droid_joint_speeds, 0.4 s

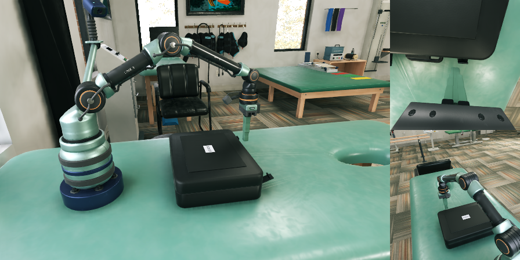R joints -13 56 60 65 15, 534 120 76, -1 0 -100, 3 100 0, 0. Camera 211 -653 451, 15 91 -38, 98 -17 -2

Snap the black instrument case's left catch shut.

[0.39, 0.24, -0.42, 0.23, -0.35, 1.00]
